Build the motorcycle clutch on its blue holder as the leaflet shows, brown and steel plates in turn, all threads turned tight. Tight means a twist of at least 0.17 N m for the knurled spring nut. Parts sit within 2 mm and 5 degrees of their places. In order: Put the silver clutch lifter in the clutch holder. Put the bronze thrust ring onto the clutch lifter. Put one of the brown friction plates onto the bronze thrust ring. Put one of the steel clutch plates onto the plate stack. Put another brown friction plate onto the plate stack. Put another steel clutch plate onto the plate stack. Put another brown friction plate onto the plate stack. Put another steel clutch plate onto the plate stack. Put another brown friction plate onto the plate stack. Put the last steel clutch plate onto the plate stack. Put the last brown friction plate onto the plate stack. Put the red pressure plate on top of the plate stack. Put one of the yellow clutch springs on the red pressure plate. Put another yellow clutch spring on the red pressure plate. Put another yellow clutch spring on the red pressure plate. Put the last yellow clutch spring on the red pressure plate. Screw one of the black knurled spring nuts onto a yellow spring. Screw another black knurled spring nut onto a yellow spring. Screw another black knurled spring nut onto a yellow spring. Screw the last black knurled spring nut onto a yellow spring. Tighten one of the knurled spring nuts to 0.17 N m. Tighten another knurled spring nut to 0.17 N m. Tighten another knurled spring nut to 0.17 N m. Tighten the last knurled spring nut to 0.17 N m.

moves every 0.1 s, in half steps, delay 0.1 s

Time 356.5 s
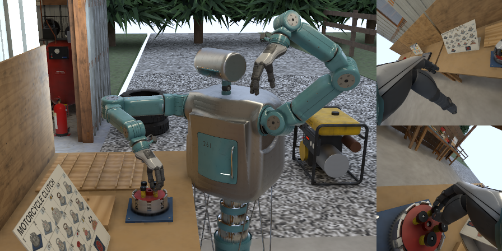C516 R468670629505600493556492418014t511530624i523559624m506560625e417617714 L557573601500600500563500578096t515512623i521394624m504394625e631567631

R497498501500538500500t509525491i498490496m499485493e501484503
R498500499500532500500t510525491
R497500501500524500500t512525491m498484492
R496498499500518500500
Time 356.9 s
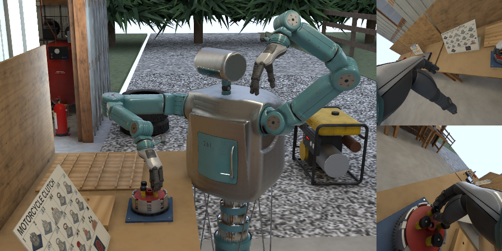C516 R468670629503600492534491407013t508531623i524558624m507561626e417615715 L557573601500600500563500578096t515512623i521394624m504394625e631567631

R496498499500514500500
R497500501500514500500t514525491
R497500501500514500500
R497498501500512500500t516525490m498483491
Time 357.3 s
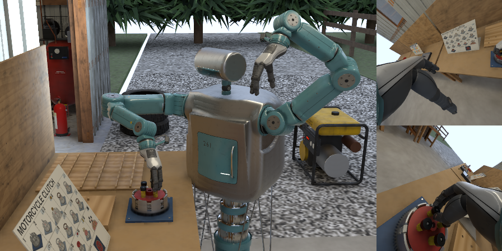C516 R468670629502600491525491404013t508531623i524557624m508561626e417615715 L557573601500600500563500578096t515512623i521394624m504394625e631567631

hold
hold
Rt515525490i497487495
hold
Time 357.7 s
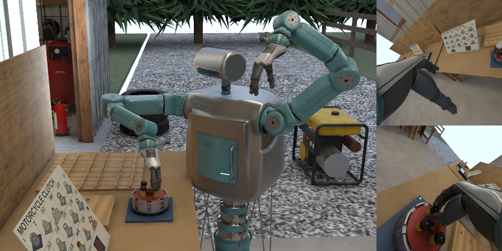C516 R467670629502600491520491402013t511532623i524560625m508559625e417616715 L557573601500600500563500578096t515512623i521394624m504394625e631567631

R502500501500500500500
hold
hold
Rt515525490m497486493
Rt510516495i498492497m498491496
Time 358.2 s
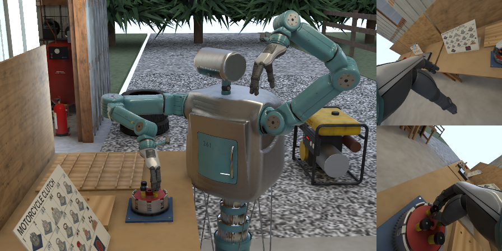C516 R467670629502600490520490402013t512531623i524560625m508558624e417616715 L557573601500600500563500578096t515512623i521394624m504394625e631567631

Rt502503500i500499500m500499500
Rt500499500i500501500m501501500
Rt500499500i500501500m501502500
Rt501499500i500502500m501502500
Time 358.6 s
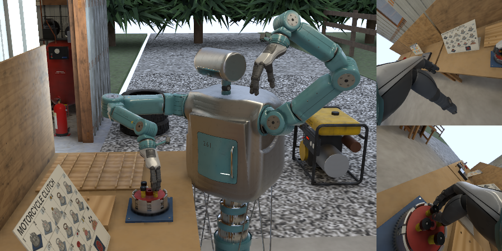C516 R467670629502600490520490402016t510530624i524561625m508560625e417616715 L557573601500600500563500578096t515512623i521394624m504394625e631567631

Rt501498500i500502500m500502500
Rt502496500i500505500m500507500
Rt504496500m499507500
Rt503498500m498506500
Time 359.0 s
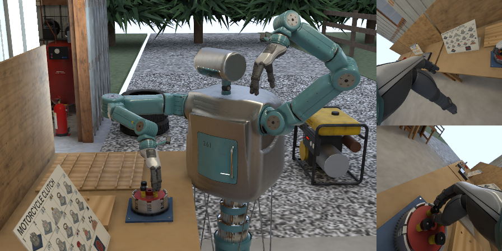C516 R468670629502600491520490402023t512527624i524565625m509565625e417616715 L557573601500600500563500578096t515512623i521394624m504394625e631567631

Rt502500500m498501500
hold
hold
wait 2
R500490500500494500500
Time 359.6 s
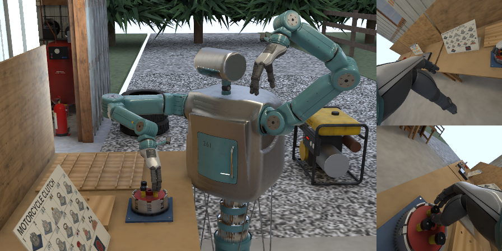C516 R468670629502600491520491402026t514526624i524567625m506567625e417616715 L557573601500600500563500578096t515512623i521394624m504394625e631567631

R502480501502486501500
R502480501502482501500
R500486500500478500500
R498494499501472498500
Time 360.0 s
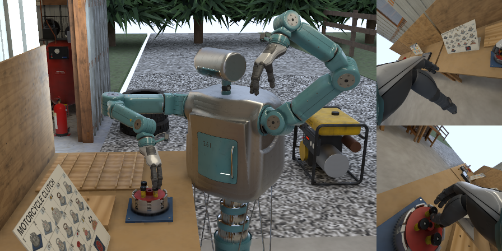C516 R468667629502600492528491404026t514526624i524567625m506567625e417614715 L557573601500600500563500578096t515512623i521394624m504394625e631567631

R500498500501468498500
R500500500500464500500
R500500500500462500500
R500500500500462500500
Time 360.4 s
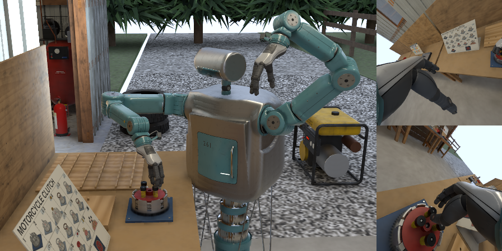C516 R468666629504600493548491413026t514526624i524567625m506567625e417614715 L557573601500600500563500578096t515512623i521394624m504394625e631567631

R501500498500464500500
R500500500500464500500e503512488
R500500500500468500500
R500506500500474500500
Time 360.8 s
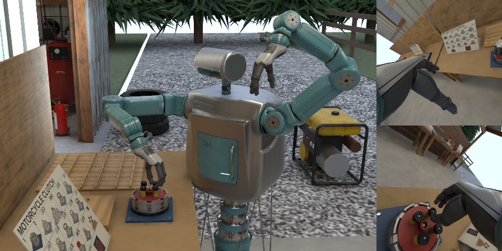C516 R468666629506600494570491429026t514526624i524567625m506567625e418617713 L557573601500600500563500578096t515512623i521394624m504394625e631567631

R500512500500482500500
R498516499500488500500
R498518499500490500500
R500512500
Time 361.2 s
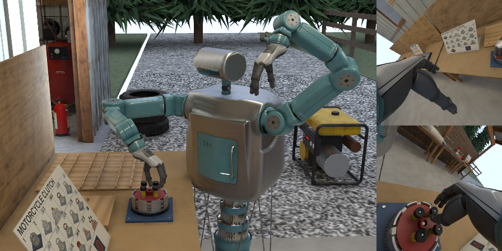C516 R468668629507600495579491440026t514526624i524567625m506567625e419620710 L557573601500600500563500578096t515512623i521394624m504394625e631567631

hold
R500500500
hold
Rt501501500i500498500m500498500
Rt501504500i500496500m500496500
Ri500496500m500496500
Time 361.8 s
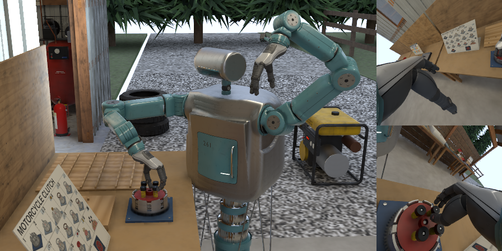C516 R468670629508600495581491442025t515526624i524566625m506566625e419621710 L557573601500600500563500578096t515512623i521394624m504394625e631567631

Ri500495500m500496500
Rt500498500i500495500m500496500
Ri500495500m500496500
Rt500501500i499500500m499500500
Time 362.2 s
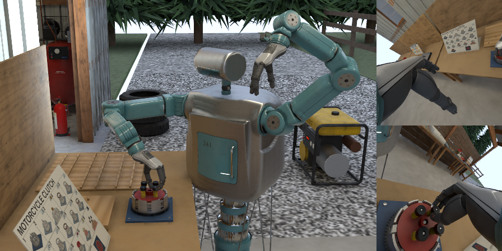C516 R468670629508600495581491442019t515527624i524561626m506562625e419621710 L557573601500600500563500578096t515512623i521394624m504394625e631567631

Rt501511498i499496498m500496498
Rt502522494i498491496m500492496
Rt502523492i498489496m500490495
Rt502523492i498488496m499488495
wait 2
Rt501523492i497488496
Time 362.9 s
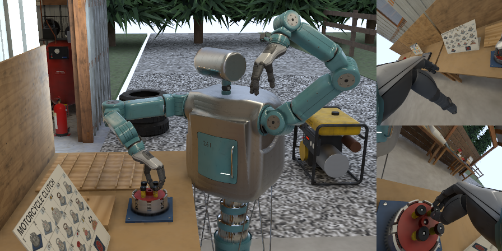C516 R468670629507600495581491442014t516531624i524559625m506560625e419621710 L557573601500600500563500578096t515512623i521394624m504394625e631567631

R500500500500502500500t501524491
R500500500499514502500m500488495
R500500500499528502500t502525490i498487495
R500500500500534500500
R498500499500536500500e496474514
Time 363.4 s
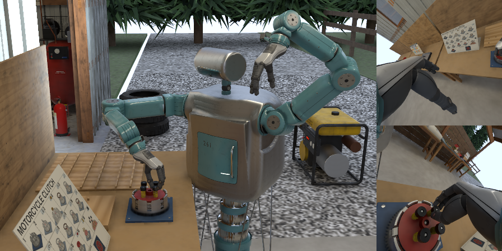C516 R468670629506600494575492434014t514531624i524559625m506561625e418620712 L557573601500600500563500578096t515512623i521394624m504394625e631567631

R499500497500538500500
R499500497500538500500
R498500499500536500500
R498500499500536500500t508525491i497489496m498486493
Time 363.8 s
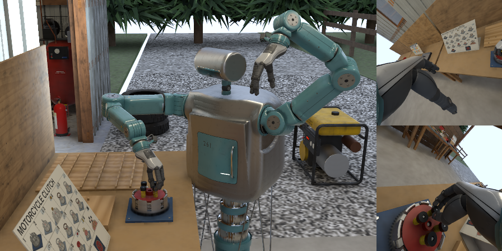C516 R468670629505600493555492417013t511531623i525558625m507561625e417615714 L557573601500600500563500578096t515512623i521394624m504394625e631567631

R498500499500536500500
R498500499500538500500e501492498
R498500499500538500500t512525491m500486493
R498500499500536500500
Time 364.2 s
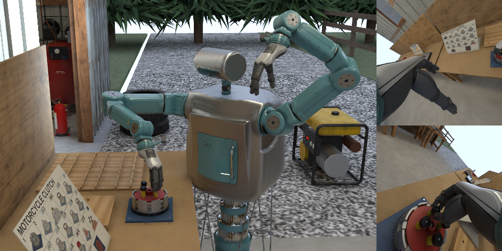C516 R468670629503600492531492405012t509532623i525557625m505560625e417613715 L557573601500600500563500578096t515512623i521394624m504394625e631567631

R498500499500524500500
Rt515524491i496489495
hold
Rt517524491
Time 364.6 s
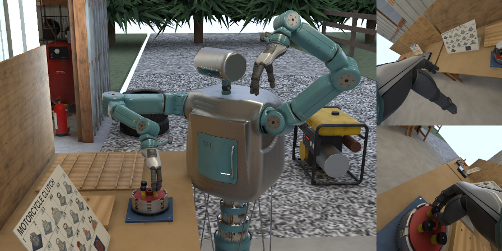C516 R468670629502600491515491402011t507532623i525557625m506561625e418614714 L557573601500600500563500578096t515512623i521394624m504394625e631567631

Rt513519494i498491496m499490495
Rt503507499i500495499m500497499
Rt498500500i501498500m500502501
Rt498499500i500499500m500503501
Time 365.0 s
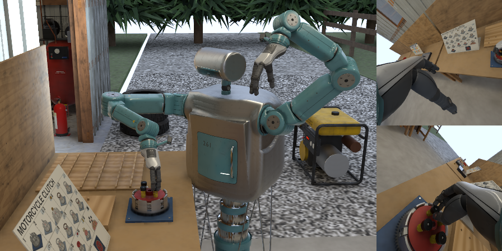C516 R468670629501600492515491402013t509532623i525560625m506559624e418614714 L557573601500600500563500578096t515512623i521394624m504394625e631567631

R502500501t500498499i499501499m500503500
Rt501498499i499502499m500503499
Rt502495500i500506500m500505500
Rt505496501i500507500
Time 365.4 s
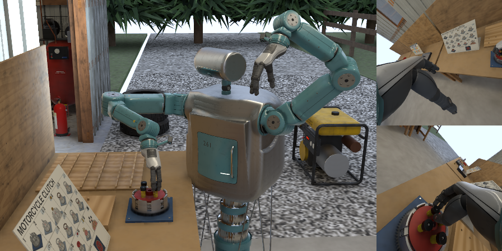C516 R468670629502600492515492401018t507529623i525561625m506563625e418614714 L557573601500600500563500578096t515512623i521394624m504394625e631567631

Rt506498501i499505500
Rt505500501i499502500
hold
Rt502500501
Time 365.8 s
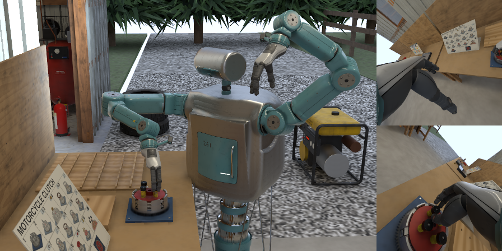C516 R468670629502600492515492401026t513526624i524567625m506567625e418614714 L557573601500600500563500578096t515512623i521394624m504394625e631567631

hold
hold
R500496500500494500500
R500490500500486500500
R500488500500482500500
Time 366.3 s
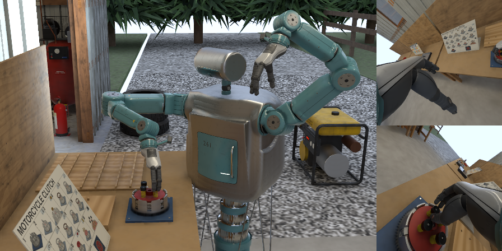C516 R468669629502600492518492402026t515526625i524567625m506567625e418613714 L557573601500600500563500578096t515512623i521394624m504394625e631567631

R500488500500484500500
R497488501500484500500
R497490501500482500500e498488506
R494494506500476500500e499490509
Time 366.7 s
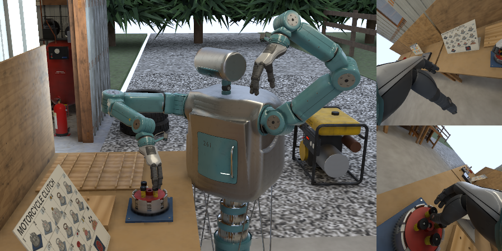C516 R468667629503600492530491405026t515526625i524567625m506567625e418612715 L557573601500600500563500578096t515512623i521394624m504394625e631567631

R490498508500470500500e498500511
R489498510500466500500e496504514
R488502511500464500500
R486500510500464500500
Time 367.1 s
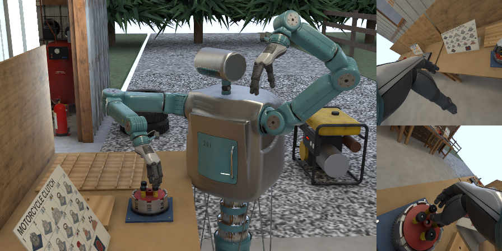C516 R466666631504600493550492414026t515526625i524567625m506567625e417611717 L557573601500600500563500578096t515512623i521394624m504394625e631567631

R486500510500462500500
R488500511500462500500
R488500511500462500500
R488500511500462500500
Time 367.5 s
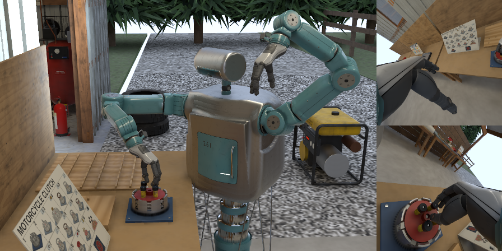C516 R463666633506600494571491431026t515526625i524567625m506567625e416615718 L557573601500600500563500578096t515512623i521394624m504394625e631567631

R488500511500462500500
R488500511500462500500e503508488
R488500511500462500500
R486498510500462500500
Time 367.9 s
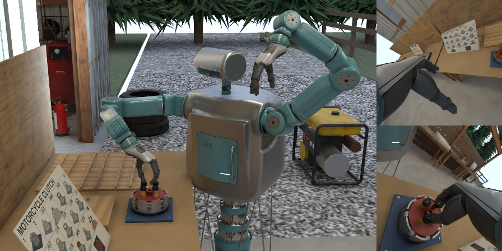C516 R461666636508600496588491453026t515526625i524567625m506567625e417619716 L557573601500600500563500578096t515512623i521394624m504394625e631567631

R486500510500464500500
R488500511499464502500
R488500511499464502500
R490500508502470501500
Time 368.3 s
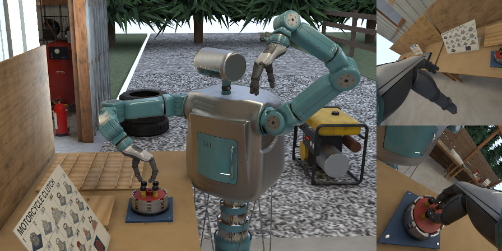C516 R458666638509600497597491478026t515526625i524567625m506567625e418621711 L557573601500600500563500578096t515512623i521394624m504394625e631567631

R492502504502476501500
R495506504502482501500
R499510502500486500500
R500512500500490500500e504498491
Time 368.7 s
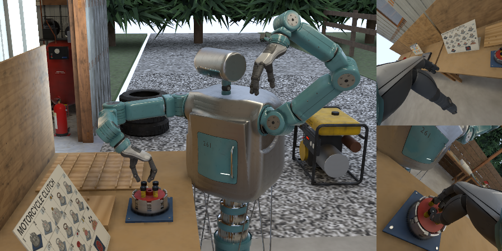C516 R456667640509600500599491495026t515526625i524567625m506567625e420622707 L557573601500600500563500578096t515512623i521394624m504394625e631567631

R500512500500490500500
R500512500500490500500
R500510500500490500500
R500506500
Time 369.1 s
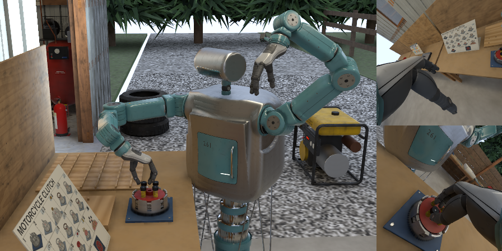C516 R457669640509600500600491503026t515526625i524567625m506567625e421622705 L557573601500600500563500578096t515512623i521394624m504394625e631567631

R500502500
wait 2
Rt500506500i500496500m500495500
hold
Ri500496500m501495500
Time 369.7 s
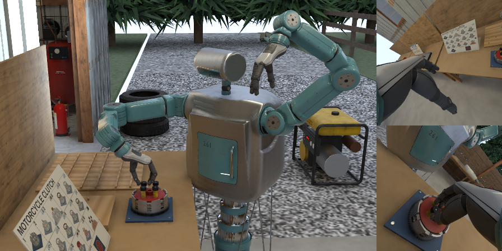C516 R456670639509600500600491504022t515528625i524565625m506565625e421623704 L557573601500600500563500578096t515512623i521394624m504394625e631567631

Rt500500499i500496500m501495500
Ri500496500m500495500
Ri500496500m500500499
Ri500495500m500501499
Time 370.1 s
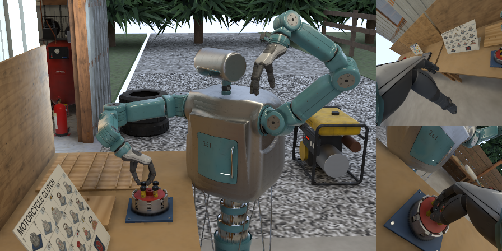C516 R457670639509600500600491504018t515527624i524561625m507560626e421623704 L557573601500600500563500578096t515512623i521394624m504394625e631567631

Rt501506499i499499499m500496499
Rt501514497i499495498m499492498
Rt502517495i498494497m499491497
Ri499493498
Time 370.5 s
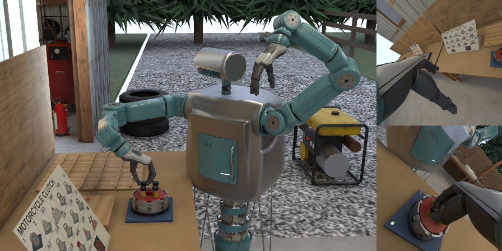C516 R456670640509600500600491504015t515529624i524560625m506559625e421623704 L557573601500600500563500578096t515512623i521394624m504394625e631567631

Rm500492497
Rt501515496
hold
R500500500500508500500
R500500500500520500500
R500500500500530500500
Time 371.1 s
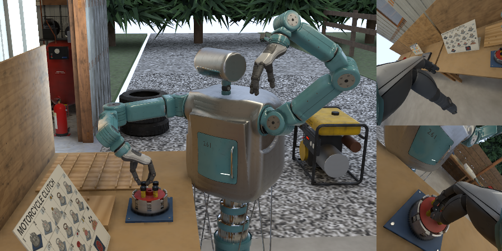C516 R456670639509600500600491500015t515530624i524560625m506559626e421623705 L557573601500600500563500578096t515512623i521394624m504394625e631567631

R500500500500532500500
R500500500500534500500
R500500500500534500500
R500500500500534500500e490490534
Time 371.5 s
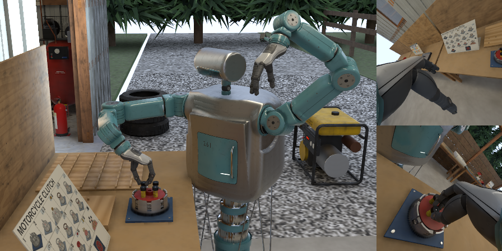C516 R456670640508600498597491476015t514530624i524559625m507559626e418623712 L557573601500600500563500578096t515512623i521394624m504394625e631567631

R500500500500532500500
R500500500500532500500
R500500500500534500500t505518495i498493498m499490495
R500500500500534500500t505520494i498492497m499488494
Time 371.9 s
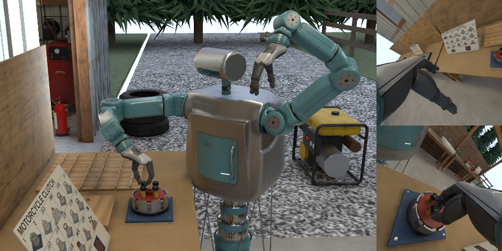C516 R457670640508600496588491454014t513530624i524559625m507560626e416621718 L557573601500600500563500578096t515512623i521394624m504394625e631567631

R500500500500534500500t506522493i498491497
R500500500498528499500
R500500500498520499500m499488494
R500500500500514500500
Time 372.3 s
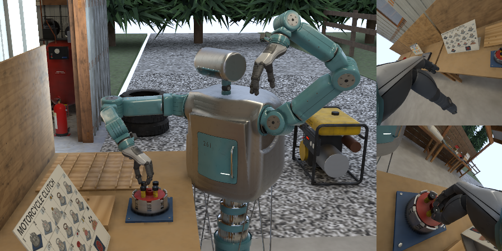C516 R457670640507600494576491436014t512530624i524558625m507560626e415620724 L557573601500600500563500578096t515512623i521394624m504394625e631567631

R500500500500512500500e499488504
R498500499500510500500
R498500499500510500500t508522493i498492497m499487494
R500500500500512500500
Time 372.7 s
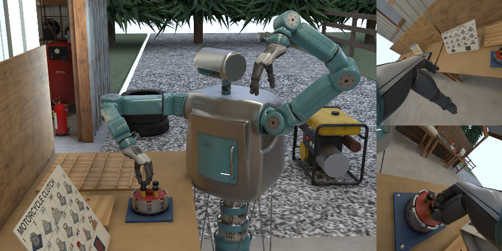C516 R457670640506600494571491430014t512530624i524558625m506559625e415618726 L557573601500600500563500578096t515512623i521394624m504394625e631567631

R500500500500512500500
R498500499500512500500
R497500501500512500500
R497500501500512500500
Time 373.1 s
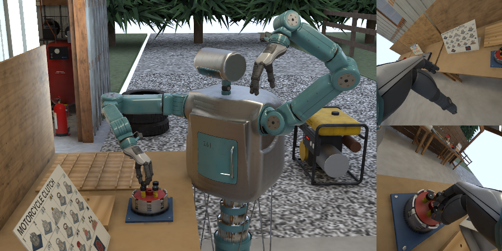C516 R457670640506600493565491425014t512530624i523558625m506559625e415617727 L557573601500600500563500578096t515512623i521394624m504394625e631567631

R498500499500512500500t509522493
R498500499500510500500
hold
hold
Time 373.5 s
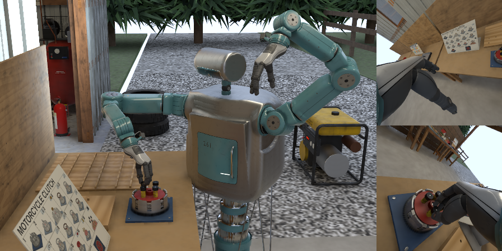C516 R457670640505600493560491420014t512530624i523558625m506560626e415617728 L557573601500600500563500578096t515512623i521394624m504394625e631567631

Rt507517495i499494497m500490495
Rt503506499i500498500m500496499
Rt500499500i500501500m500501500
Rt500499500m499501500
Rt500498500i499502500m499502500
Rt501498500i499502500m500502500
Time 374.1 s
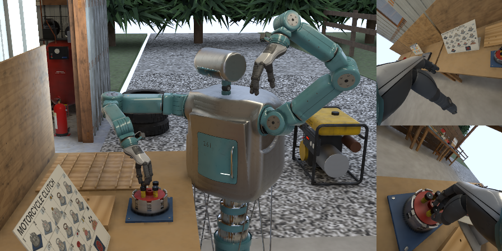C516 R456670639505600493559491420018t512528624i524560625m506562626e415616728 L557573601500600500563500578096t515512623i521394624m504394625e631567631

Rt501495500i500506500m500506500
Rt502497500i500507499m500505499
Rt502500500i500505500
Ri500502500
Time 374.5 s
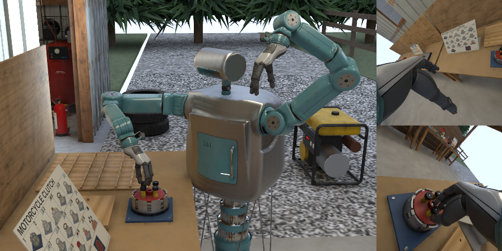C516 R456670639505600493559491420027t513524624i524567625m506567625e415616728 L557573601500600500563500578096t515512623i521394624m504394625e631567631

R502500501m501500500
Rt501501500
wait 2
R500492500500494500500
R500484500500486500500
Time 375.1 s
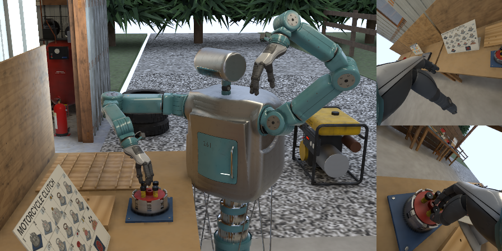C516 R456670640505600493559491420026t515526624i524568625m507567625e415616728 L557573601500600500563500578096t515512623i521394624m504394625e631567631

R500482500500482500500
R500486500500480500500
R500492500500476500500
R500498500500470500500
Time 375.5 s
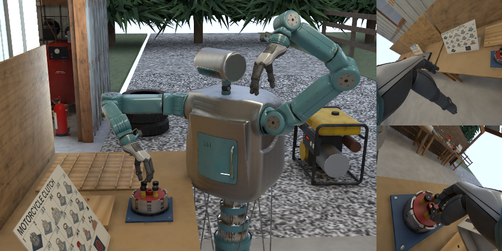C516 R456667640506600493568491428026t515526624i524568625m507567625e415617727 L557573601500600500563500578096t515512623i521394624m504394625e631567631

R498500499502466501500e504504472
R501500498500464500500
R500500500500462500500
R500500500500462500500
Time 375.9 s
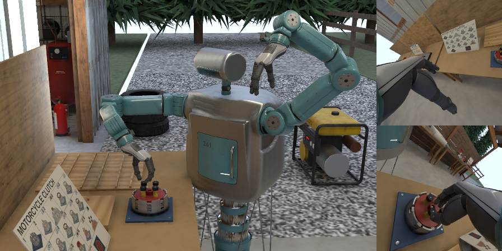C516 R456666639507600495584491446026t515526624i524568625m507567625e416618722 L557573601500600500563500578096t515512623i521394624m504394625e631567631

R500500500500464500500
R500500500500464500500
R500500500502468501500
R500502500502472501500
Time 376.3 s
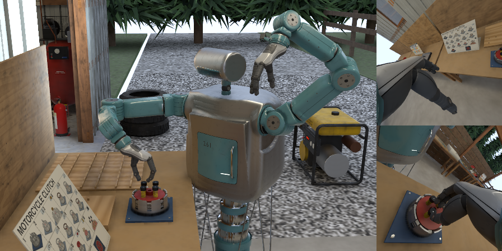C516 R456666640509600497595491471026t515526624i524568625m507567625e417621715 L557573601500600500563500578096t515512623i521394624m504394625e631567631

R500506500500480500500e507498478
R500512500500486500500
R500516500500488500500
R500520500502490501500
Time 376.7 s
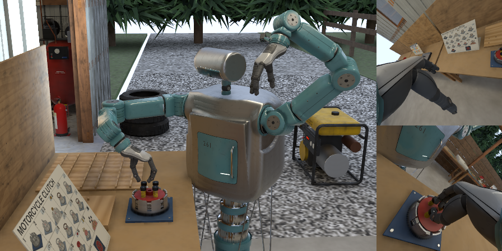C516 R457667640509600498599491486026t515526624i524568625m507567625e419621710 L557573601500600500563500578096t515512623i521394624m504394625e631567631

hold
hold
hold
Rt500502500i500498500m500497500
Rt500505500i500496500m500495500
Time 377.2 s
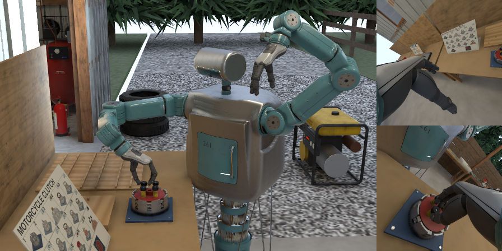C516 R457670640508600500599492491026t515526624i524568625m507567625e419622708 L557573601500600500563500578096t515512623i521394624m504394625e631567631

Ri500496500m500495500
Rt500499500i500496500m500495500
Ri500496500m500495500
Ri500496500m499500500
